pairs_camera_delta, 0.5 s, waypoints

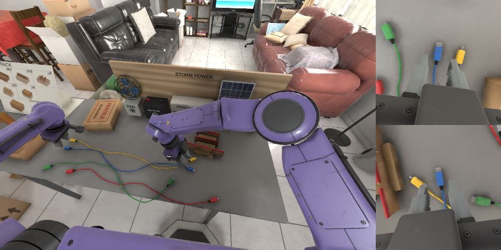R -8 150 581, 41 69 60, -31 72 -62, 32. L -593 76 648, -42 57 71, 10 -75 65, 32. Base. Camera 617, 0 -65 -76

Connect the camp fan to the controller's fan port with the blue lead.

R: position x=+11 y=+43 z=+43 rotation rx=+0.2 ry=-0.5 rz=-0.1 | L: position x=-13 y=+37 z=+44 rotation rx=+0.3 ry=-0.4 rz=-0.1 | base forward=+0 left=+0 turn_left=+0.0
